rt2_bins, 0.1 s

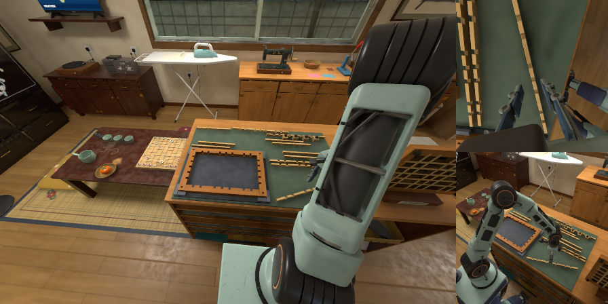R 397 -226 77, 1 1 -100, -92 -40 -1, 42. Base. Head 5 48. Camera -1 141 695, 67 6 -74, 9 -100 0

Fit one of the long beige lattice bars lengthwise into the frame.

0 128 128 128 128 128 128 177 128 128 128 128 128
